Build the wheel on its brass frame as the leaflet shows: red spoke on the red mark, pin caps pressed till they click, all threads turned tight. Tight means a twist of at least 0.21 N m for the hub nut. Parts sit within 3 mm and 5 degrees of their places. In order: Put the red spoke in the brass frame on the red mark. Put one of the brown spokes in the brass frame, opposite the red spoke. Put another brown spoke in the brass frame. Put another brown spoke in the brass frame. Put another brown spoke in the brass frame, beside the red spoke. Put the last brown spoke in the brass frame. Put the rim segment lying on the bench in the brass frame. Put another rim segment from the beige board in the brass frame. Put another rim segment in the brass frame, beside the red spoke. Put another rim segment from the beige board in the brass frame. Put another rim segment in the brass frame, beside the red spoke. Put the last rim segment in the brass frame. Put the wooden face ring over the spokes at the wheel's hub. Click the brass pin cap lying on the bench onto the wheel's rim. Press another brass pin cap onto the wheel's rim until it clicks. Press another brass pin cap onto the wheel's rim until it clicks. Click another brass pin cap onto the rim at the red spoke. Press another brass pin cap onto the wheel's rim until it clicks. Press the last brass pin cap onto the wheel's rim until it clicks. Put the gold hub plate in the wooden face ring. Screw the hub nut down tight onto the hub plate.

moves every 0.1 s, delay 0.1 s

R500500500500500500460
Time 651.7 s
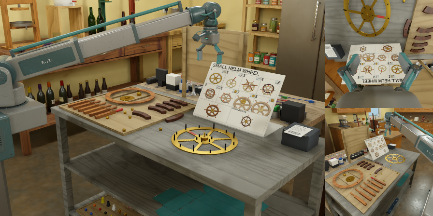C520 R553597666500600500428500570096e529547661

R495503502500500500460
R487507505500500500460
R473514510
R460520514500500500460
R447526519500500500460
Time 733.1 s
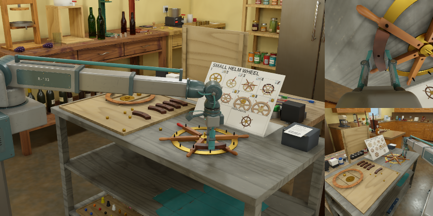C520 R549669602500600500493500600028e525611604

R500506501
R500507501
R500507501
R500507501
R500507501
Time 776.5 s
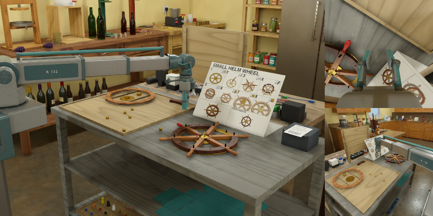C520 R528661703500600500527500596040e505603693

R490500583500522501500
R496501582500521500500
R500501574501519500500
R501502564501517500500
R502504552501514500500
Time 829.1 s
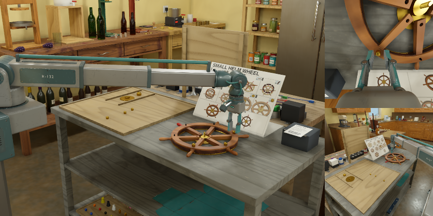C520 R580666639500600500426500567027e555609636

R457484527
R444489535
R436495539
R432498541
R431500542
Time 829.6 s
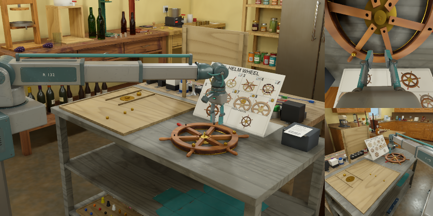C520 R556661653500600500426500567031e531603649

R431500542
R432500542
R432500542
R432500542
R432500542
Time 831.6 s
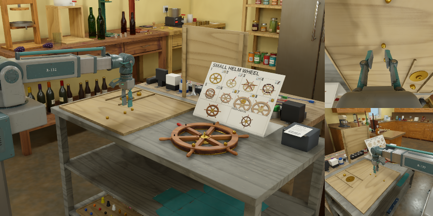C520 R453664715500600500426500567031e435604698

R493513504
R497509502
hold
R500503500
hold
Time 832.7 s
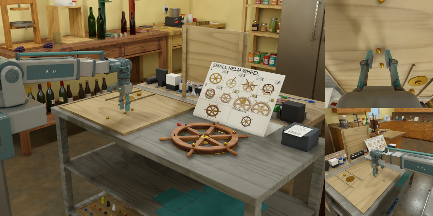C520 R450670716500600500426500567031e432610700

R500510500
R500506500
hold
R500501500
R500500500500500500476
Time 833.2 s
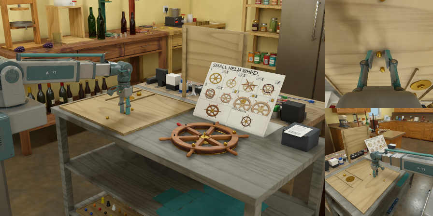C520 R451674716500600500426500567031e432614700

hold
hold
hold
hold
hold
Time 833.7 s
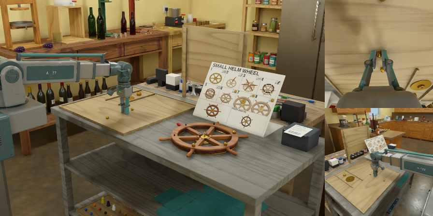C520 R451674716500600500426500567014e432614700

hold
hold
R500491500
R501481500
R507471495
R516467489
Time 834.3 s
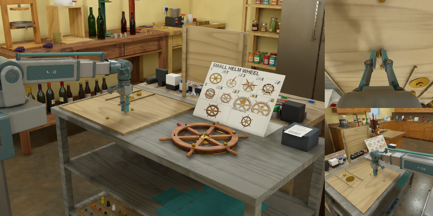C520 R451669716500600500426500567013e433609699

R532471478
R547479468500501500500
R558489459
R564495455
R567498453
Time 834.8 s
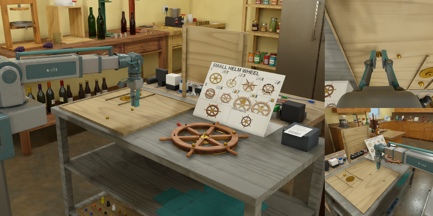C520 R471660703499600501427499568013e450602689

R568499452
R568500452
R568500452499501499500
R568500453
R567500454
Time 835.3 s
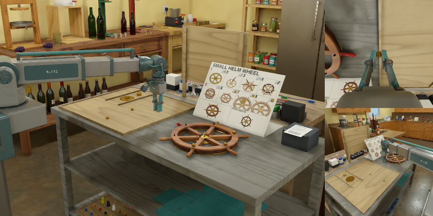C520 R497660684500600500427499568013e472602676

R560501458
R552502463
R542503470
R535505476
R527509481
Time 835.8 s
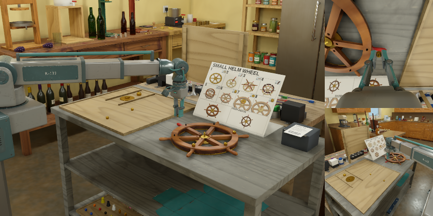C520 R521661668500600500427500569013e496603662

R521513485500501500500
R513513491
R506510496
R502506499
R500503500
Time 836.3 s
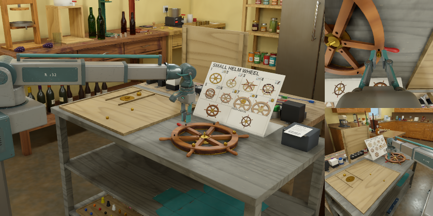C520 R528665663500600500428500569013e504607658

R500502500
hold
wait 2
R500501500
R500503500
R500506500
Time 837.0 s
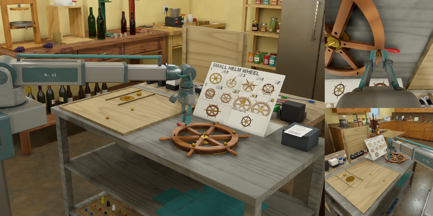C520 R528666663500600500428500569013e504607658

R500507500
R500508500
R500508500
R500508500
R500507500
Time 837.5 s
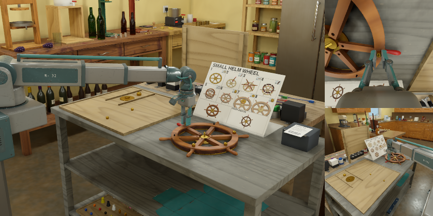C520 R528669663500600500428500569013e504610658

R500508500
hold
R500505500
R500502500
R500500500
R500498500
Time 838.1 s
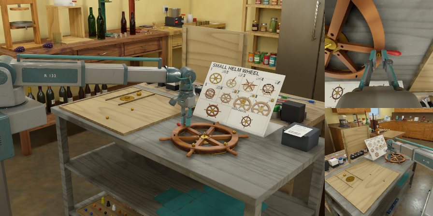C520 R528669663500600500428500569013e504610657

hold
hold
R500498500500500500513
hold
hold
hold
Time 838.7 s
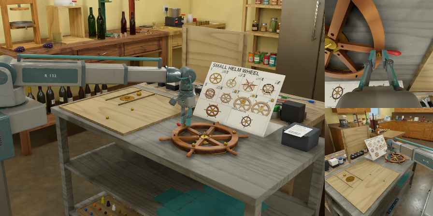C520 R528669663500600500428500569020e504610657

R500499501
R498492502
R494484506500500500504
R484480516
R471482528
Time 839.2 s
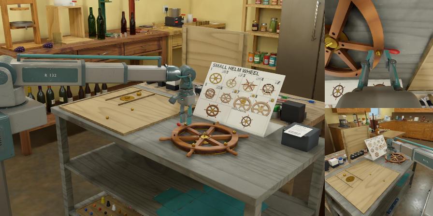C520 R527665665500600500428500569028e502606659

R458487541
R450492549
R445496554
R443499555
R443500556
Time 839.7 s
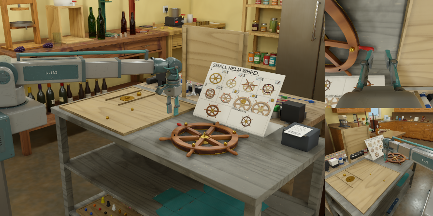C520 R510661681500600500428500569031e487603672

R443501556
R443500556
R443500555
R444500554
R447501552
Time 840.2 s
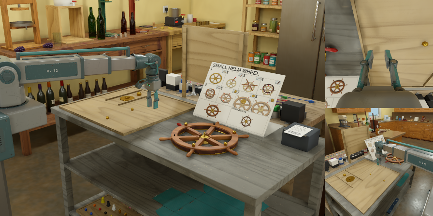C520 R483661707500600499428501569031e459603696

R453502546
R461503538
R468505531
R473507526
R479512521
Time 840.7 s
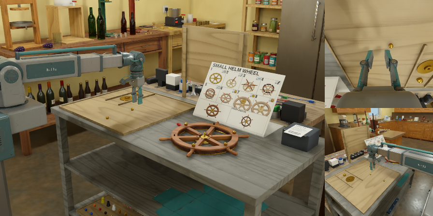C520 R464662724500600499428501569031e444604709

R485516515
R491516509
R496512504
R499506501
R500503500
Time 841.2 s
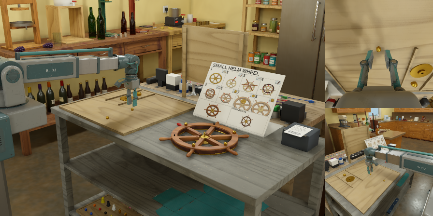C520 R459668730500600500428500569031e441609713

hold
hold
hold
R500506499
R501511498
R501514498
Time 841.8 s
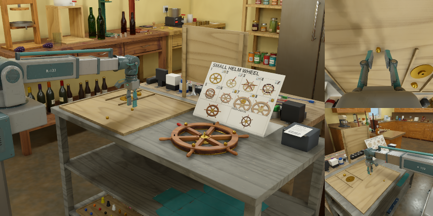C520 R459669729500600500428500569031e441609712

R500513499
R500510500
R500506500
hold
R500501500
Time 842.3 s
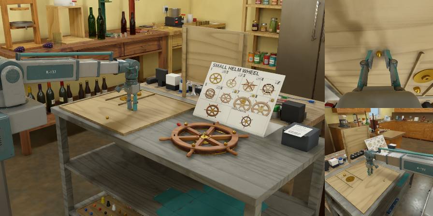C520 R459674729500600500428500569031e441614712

R500501500500500500476
hold
R500500500
hold
hold
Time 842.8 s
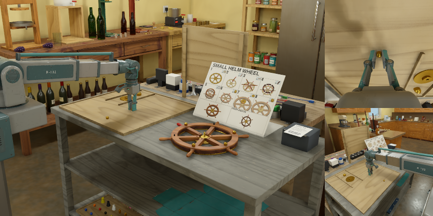C520 R459674729500600500428500569014e441614712

hold
hold
hold
R500491500
R501481499
R507471496
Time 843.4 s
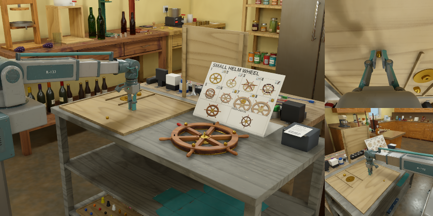C520 R459672729500600500428500569014e441613712

R516467490
R532472480
R546479471500499500500
R558488463
R565494459
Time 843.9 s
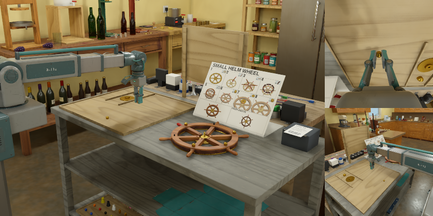C520 R471661722500600500427500569014e449603707

R569498457
R570500456
R570500456
R569500456
R569500456
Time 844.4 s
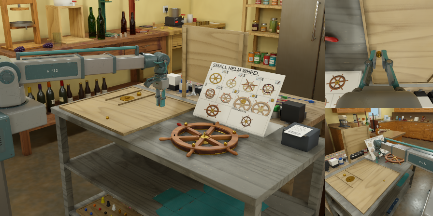C520 R504660702499600500427499569014e482602690

R569500456
R569500456500499499500
R569500456
R569500456
R567500457
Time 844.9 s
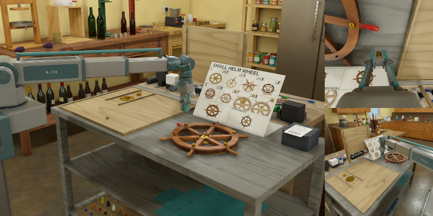C520 R531660685500600501427500568014e504602678

R560500461
R552501467
R543503473
R535506478
R528510483
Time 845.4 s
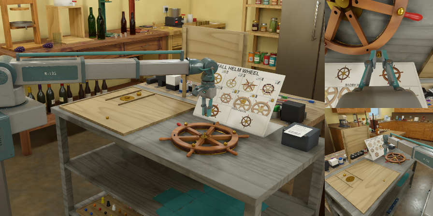C520 R554661670500600501427500568014e529603665

R521513487
R513512492
R506510496
hold
R500503500
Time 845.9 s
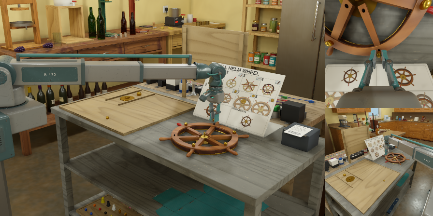C520 R562665666500600500427500568014e537607660

hold
R500501500
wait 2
R500501500
R500503500
R500506500
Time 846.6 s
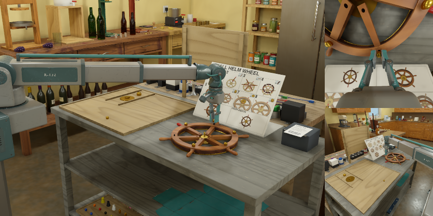C520 R562666666500600500427500568014e537608660

R500508500
R500508500
R500508500
R500508500
R500508500
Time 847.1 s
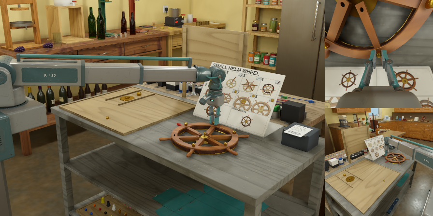C520 R562669666500600500427500568014e537611660

hold
hold
R500504500
R500501500
R500499500
R500498500
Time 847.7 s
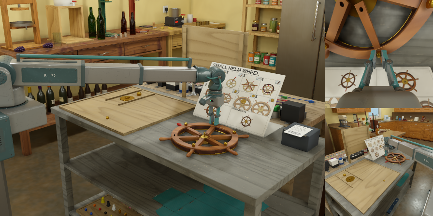C520 R561669666500600500427500568014e537611661

R500497500
hold
hold
R500500500
hold
hold
hold
R500500500500500500513
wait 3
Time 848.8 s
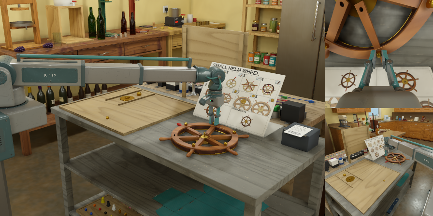C520 R561669666501600500427500568018e537611661

hold
hold
R499496500
R496488501
R488480503500499501504
R473479507
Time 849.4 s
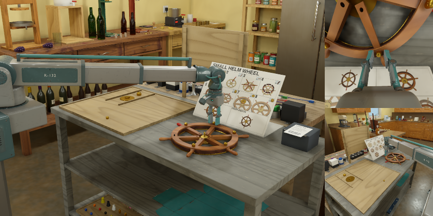C520 R561667666501600500427500568027e536608661

R457482511
R440488515
R430493517
R425498518
R423500519
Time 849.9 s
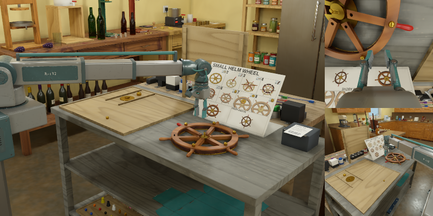C520 R542661671500600500426500567031e518603664

R423500519500500500500
R423500519
R423500519
R423500520
R423500519
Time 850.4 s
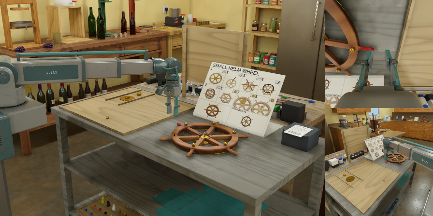C520 R509661679501600500426500567031e485603670

R423500519
R423500519
R424500519
R424500519
R424500519
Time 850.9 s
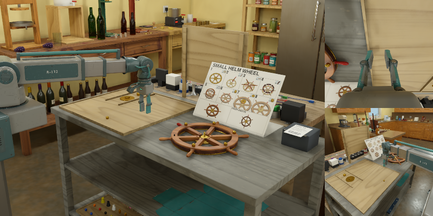C520 R472661687501600500426501567031e447603676

R426500519
R431500517
R440502515
R450504512
R459506510
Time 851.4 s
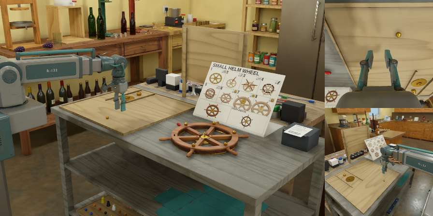C520 R445661694501600500426501567031e424603679

R467509508
R475513506
R483516505
R491514503
R496510501
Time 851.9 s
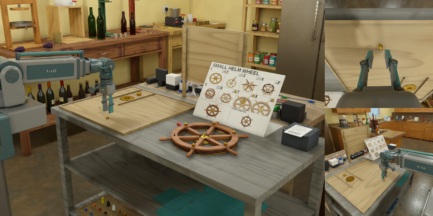C520 R431666697500600500426500567031e412606681

R499505500
hold
R500501500
hold
hold
R500506499
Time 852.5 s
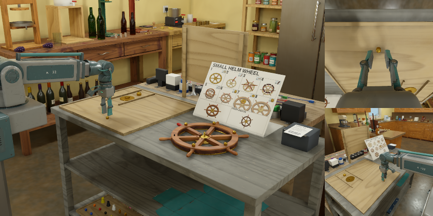C520 R430668698500600500426500567031e411608681

R500511499
R500514499
R500513499
R501510500
R500506500
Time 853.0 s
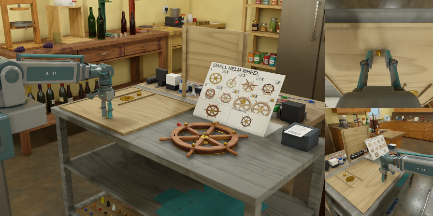C520 R430673697500600500426500567031e411612681

R500503500
hold
R500500500500500500476
hold
hold
hold
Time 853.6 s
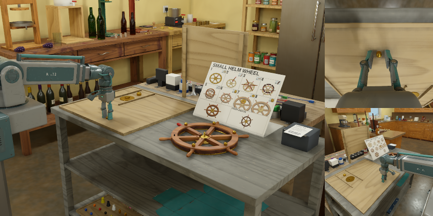C520 R430674697500600500426500567031e411613681

hold
hold
hold
hold
hold
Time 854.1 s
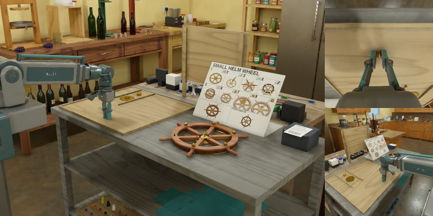C520 R430674697500600500426500567014e411613681

hold
R500491500
R501481499
R506471495
R514468488
R529472477
R543479466
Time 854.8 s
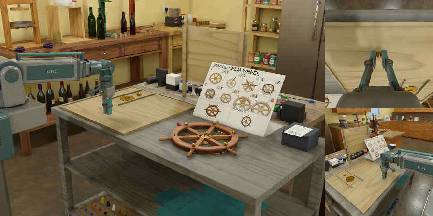C520 R433664695500600500426500567014e415604678

R555488458
R561495452
R564499450
R564500449
R564500449
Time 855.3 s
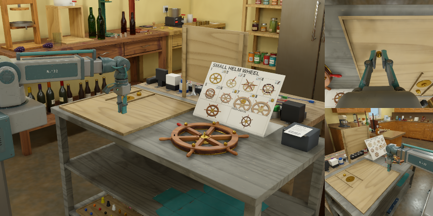C520 R454660679499600501426499567014e432602666

R565500449
R565500449
R565500449
R564500449
R562500451
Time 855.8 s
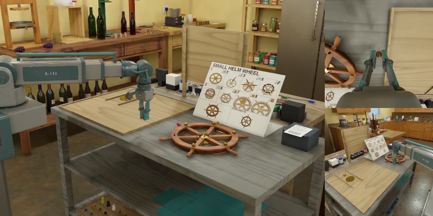C520 R482660657499600501426499567014e458602650

R556501456
R548502462
R540503468
R533505474
R526509480
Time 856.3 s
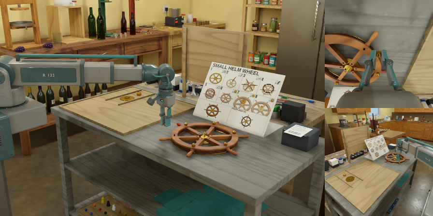C520 R505661639500600500426499567014e481603636

R519513485
R512513491
R506510496
R502506498
R500503499
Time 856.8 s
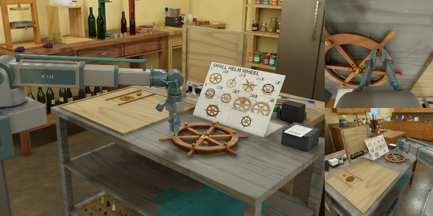C520 R513665633500600500426500567014e488606631

hold
hold
hold
R500502500
R500504501
R500506501
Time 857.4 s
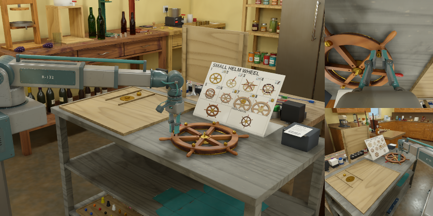C520 R513666633500600500426500567014e488608631

R500507500
R500508500
R500509500
R500508500
R500507500
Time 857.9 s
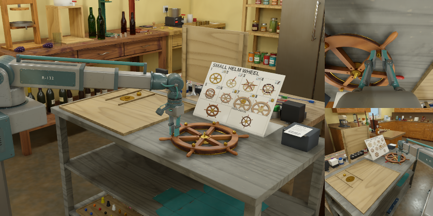C520 R513669633500600500426500567014e488610631

R500507500
hold
R500505500
R500502500
R500500500
R500498500
hold
